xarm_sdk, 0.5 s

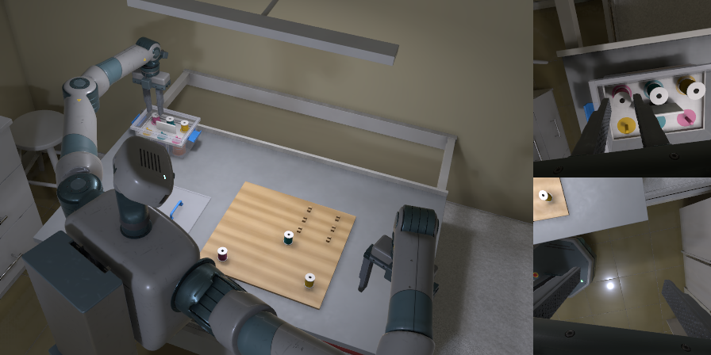R 334 -501 363, 0 0 -100, 0 -100 0, 128. L 661 659 115, 1 0 -100, 35 -94 1, 36. Base. Camera -430 -724 1431, 57 44 -69, 64 -77 4
right.set_servo_cartesian([333.8, -501.5, 362.7, -180.0, 0.1, 0.0])
right.set_gripper_position(850)
left.set_servo_cartesian([660.7, 658.7, 114.8, 179.6, -0.2, 20.2])
left.set_gripper_position(236)
base.move(0.0, 0.0, 0.0)

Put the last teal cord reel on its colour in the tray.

right.set_servo_cartesian([333.7, -501.8, 362.7, -179.9, 0.1, 0.0])
left.set_servo_cartesian([649.3, 571.6, 137.3, 179.6, -0.2, 19.7])
left.set_gripper_position(302)
